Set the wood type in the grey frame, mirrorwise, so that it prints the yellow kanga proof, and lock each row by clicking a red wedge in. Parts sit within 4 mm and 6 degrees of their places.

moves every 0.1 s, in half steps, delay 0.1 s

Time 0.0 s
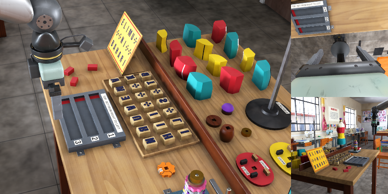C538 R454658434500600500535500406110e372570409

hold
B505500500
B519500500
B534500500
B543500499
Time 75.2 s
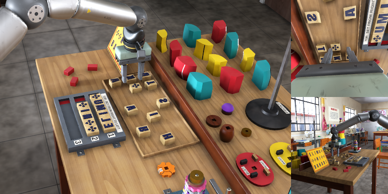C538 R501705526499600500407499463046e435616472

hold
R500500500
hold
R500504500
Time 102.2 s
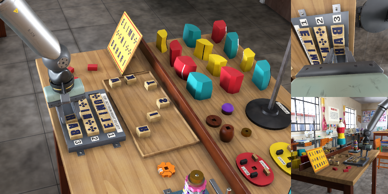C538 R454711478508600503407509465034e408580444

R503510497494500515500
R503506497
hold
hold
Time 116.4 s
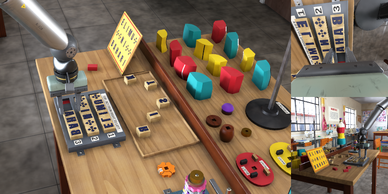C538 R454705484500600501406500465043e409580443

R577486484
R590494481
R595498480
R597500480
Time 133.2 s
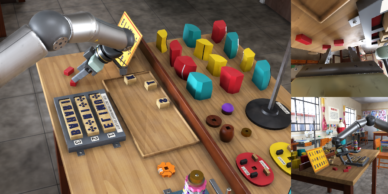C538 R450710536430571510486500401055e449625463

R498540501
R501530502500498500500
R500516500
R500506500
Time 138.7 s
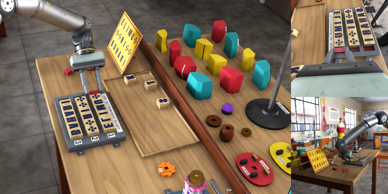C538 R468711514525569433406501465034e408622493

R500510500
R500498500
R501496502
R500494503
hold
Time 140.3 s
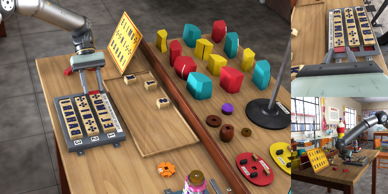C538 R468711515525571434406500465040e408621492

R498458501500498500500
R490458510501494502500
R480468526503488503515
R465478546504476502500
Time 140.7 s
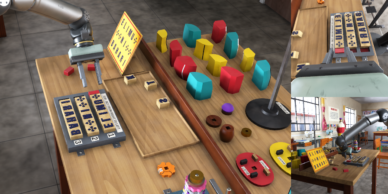C538 R466703517527572436408500461054e405616490

R452486562504468502500
R443494572504462502500
R444500577503460500500
R442502578500460500500
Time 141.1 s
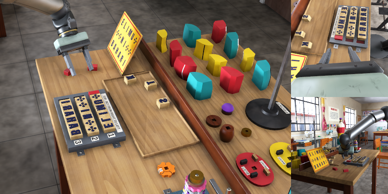C538 R454701533543574448423500437055e396614492

R441504576499460498500
R444508571499462496500
R450518566496466495500
R463534550497474497500
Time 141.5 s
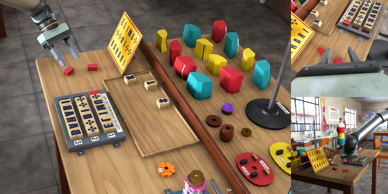C538 R442703549558572461444500417055e386618495

R477542532497484497500
R489526514499492498500
hold
hold
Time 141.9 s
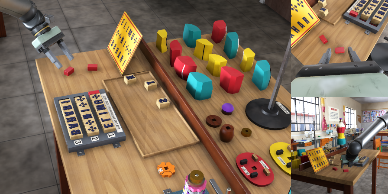C538 R439709553562570465451500413055e383622498

R500500500
R500504500
R502522499
R502540499500498500500
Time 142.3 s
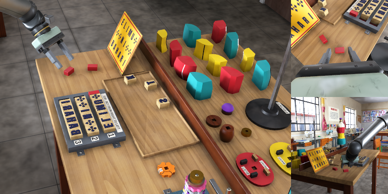C538 R439710553562571465451500413055e383622498

R502538499
R500524500e509512505
Re508504501
hold
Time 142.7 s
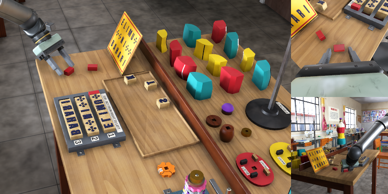C538 R439717553562571466451500413055e385626499

R498500501
R500502500500500500460
R500500500500500500460
R500500500500500500460
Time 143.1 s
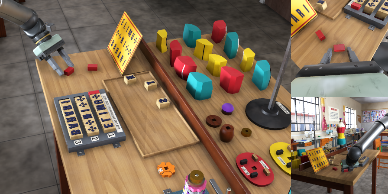C538 R439717553562571466451500413036e385626500

R500500500500500500490
R500500500500500500490
R500500500500500500490
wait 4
R500474500
R502448499498500501500
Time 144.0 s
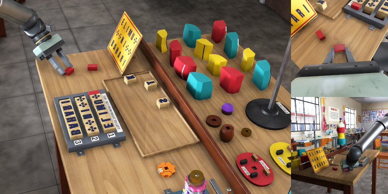C538 R439715553562570466451500413034e384625499

R504432492492492506500
R507432484480482514500
R510446468465470523500
R517468458452458533500
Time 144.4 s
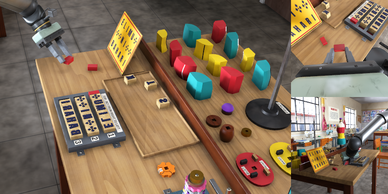C538 R441701549559572463465482408034e387615494

R521486452447450540500
R521496450444448543500
R520502448444446545500
R520502448447446548500
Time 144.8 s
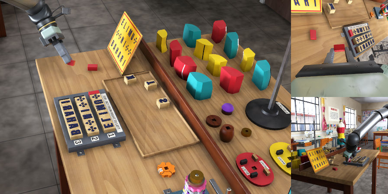C538 R445699538552573455514441420034e396610489

R520500448449446549500
R521500450451444550500
R521500450450444553500
R520500448452446555500
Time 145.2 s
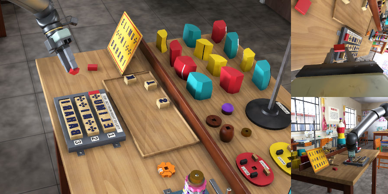C538 R450699526544573448566434463034e405607484

R520500448456446556500
R520500448458448557500
R519504454462450554500
R517510458465454549500
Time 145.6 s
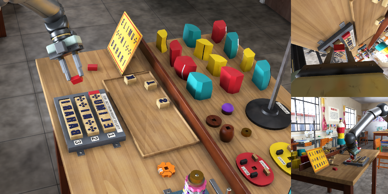C538 R454699516536572441592461508034e412606479

R512516467475466539500
R509520480485478525500
R505514491492488512500
R500506497
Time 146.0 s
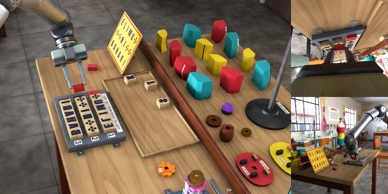C538 R456703510532570437593489535034e419607477

hold
hold
R500518497501500502500
R501532494e515516506
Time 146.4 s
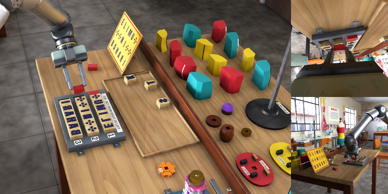C538 R456705510532571437593489535034e419608478

R499530496
R496518498498500501500
R498514501496500511500
R503514503492500519500
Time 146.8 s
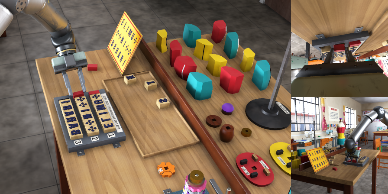C538 R456709509529571436593493535034e422611479

R503520503496500514500
R500524503499500506500
R498520501
R498524501
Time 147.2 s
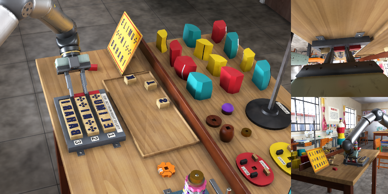C538 R456711510525570434594500535034e424614480

hold
hold
R498510501
R500498500
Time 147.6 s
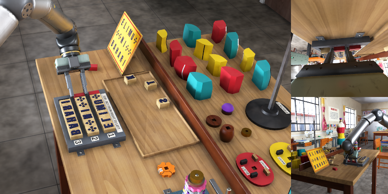C538 R456711510525570433594500535034e423615480

R500496500
hold
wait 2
R498502501
R498506501
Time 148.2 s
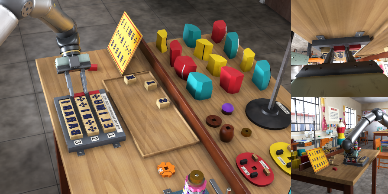C538 R456711510525571434594500535034e424614479

hold
hold
R500490500
R500476500
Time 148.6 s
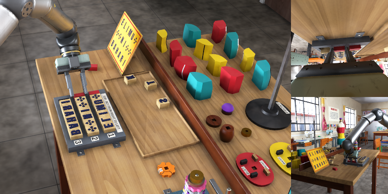C538 R456711510525571434594500535034e424614479

R500466500
R498462501500502497500
R498464507504508489500
R495470517511516478500
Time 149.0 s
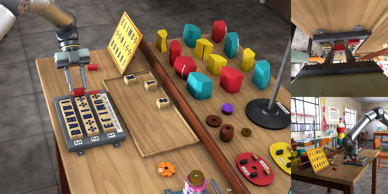C538 R456704510525571434594498534034e421609477

R488482530522528464500
R483488542531540449500
R479496548537546444500
R479500550542550443500
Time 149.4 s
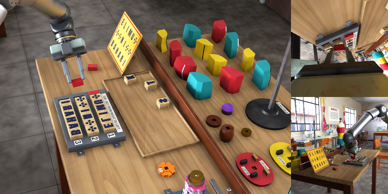C538 R453700518533574441593464506034e413607480

R479500550544552444500
R479500553547552444500
R479500553550552447500
R480500552551552448500
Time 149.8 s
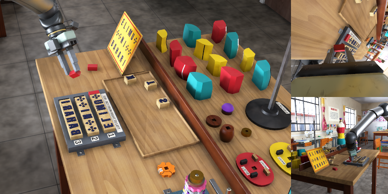C538 R448700529544576452563436456034e403606484

R479500550553552452500
R478500552555550453500
R479500550557550456500e459508516
R480502552560550457500
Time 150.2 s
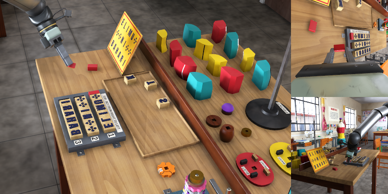C538 R444700539554575462520445419034e395607487

R482512548559548462500
R481528544554542469500
R487546531541532477500
R491560520527520486500
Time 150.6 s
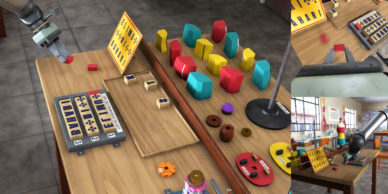C538 R440704551565572474473490404034e384614493

R496556511514510491500
R498544504
R498530501
R502518499
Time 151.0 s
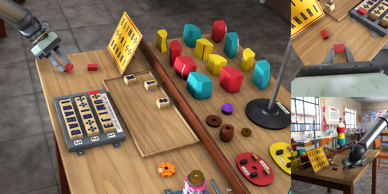C538 R439715553567570476466500406034e382620497

hold
R500502500
hold
hold
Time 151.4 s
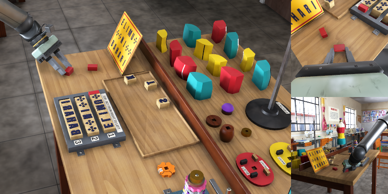C538 R439717553567570476466500406034e382621497

R499500498500500500515
hold
hold
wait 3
R500476500
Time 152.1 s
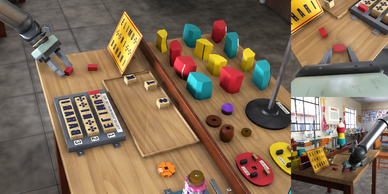C538 R439717553567570476466500406049e382621497

R500452500501500502500
R502442499503500507500
R504444499504500515506
R504458499509500526500
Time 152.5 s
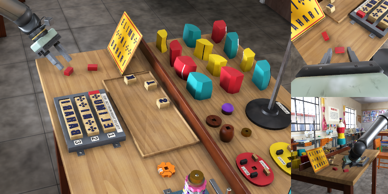C538 R439707553564573477466500406049e384612492

R504478499513500536500
R506494498516500541500
R503502497515500544500
R504504499515500547500
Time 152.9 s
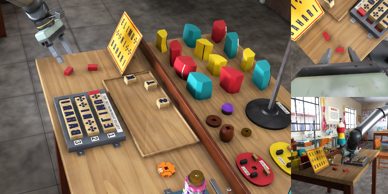C538 R440703552541590485466500406055e397604484

R504504499517500546500
R504502499517500546500
R503502497517500546500
R504502499517500546500
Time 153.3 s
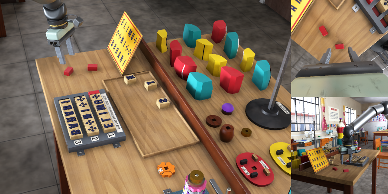C538 R441703552507600497466500406055e413603476

R504500499515500547500
R504500499515500547500
R504498499517500546500e580532466
R503496497517500546500
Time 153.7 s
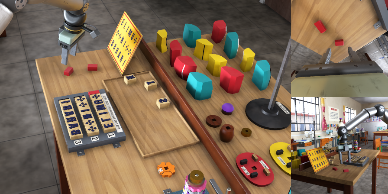C538 R442703552477597508466500406055e425606472

R506496498517500546500
R504504499515500544500
R504514499513500538500
R503528497510500528500
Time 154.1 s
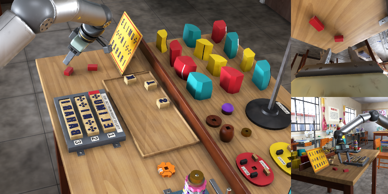C538 R443703552443579520466500406055e444619465

R502538499508500519500
R500526500503500510500
R500508500
hold
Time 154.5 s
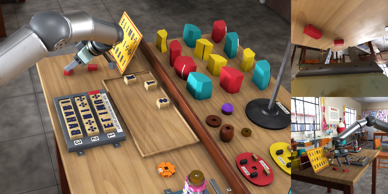C538 R443709551433571524466500406055e448626464

hold
R498524501
R496544501
R497540503
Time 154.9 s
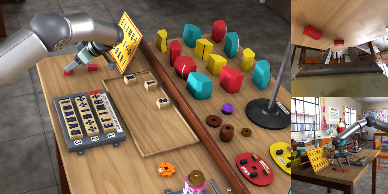C538 R443712551434571524466500406055e449628465

R498524501
R500512500
hold
hold
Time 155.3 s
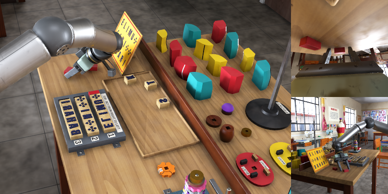C538 R442717552433571524466500406055e449630466

R500500500500500500460
R500500500500500500460
R500500500500500500465
hold
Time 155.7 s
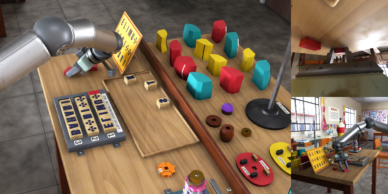C538 R442717552434571524466500406034e449630466

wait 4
R500474500
R500448500
R502432493493502495500
R503434485485504491500
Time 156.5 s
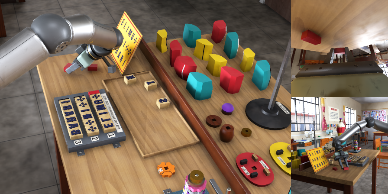C538 R443709551434571523466499406034e447624464

R507450474475508485500
R512474464464512478500
R513490459459516472500
R513500456456518468500
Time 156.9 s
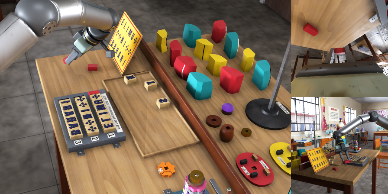C538 R444700546444582513460487410034e440614465

R516504456458518467500
R516504456459518466500
R515502455461518462500
R513502456463520461500e451480519
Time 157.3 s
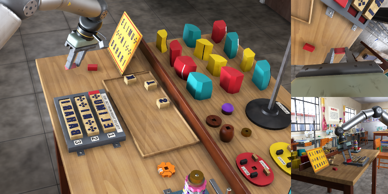C538 R448701535469594489440471426034e425605470

R514500457466520461500
R516500456466520461500
R516498456469520458500
R515498455469518456500
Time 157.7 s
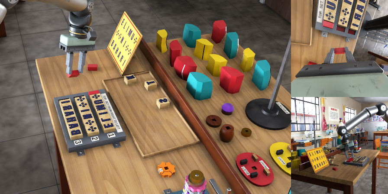C538 R451701526491595469423474442034e418603474

R515496455471518454500
R513498459472516456500
R514500460476516458500
R512506464480514460500
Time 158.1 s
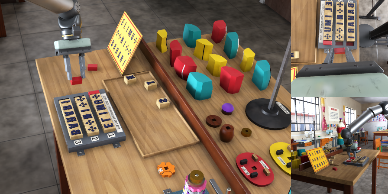C538 R454700516516584448410492458034e407603479

R507514474485508469500
R505518483489504480500
R502512490495504491500
R500504497
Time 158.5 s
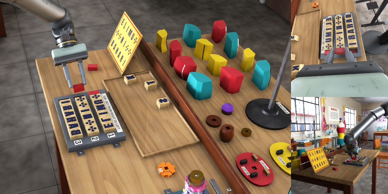C538 R456703510531571436407510465034e401607485

R498502501500500500500
hold
R500500500
hold
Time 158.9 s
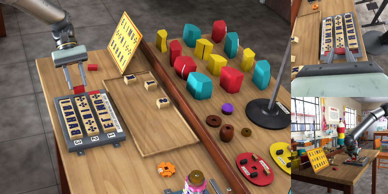C538 R456703510531570436407510466034e401607485

R502510499
R502526496
R501532494
R497524497
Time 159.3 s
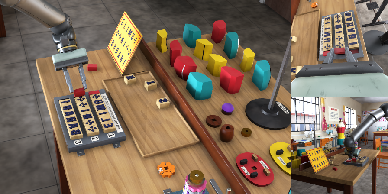C538 R456708509531570436407510466034e402609487

R497516500499498506500
R500514503494498515500
R501514504494500518500
R500516503
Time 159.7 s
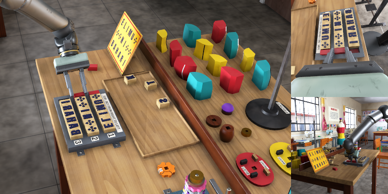C538 R456711509527571435406503465034e403611488

R501516502498500501500
R500522500
R500526500
hold
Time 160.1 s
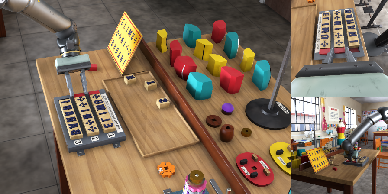C538 R456711510525569433406501465035e405614489

hold
hold
R500510500
R500498500
R500496500
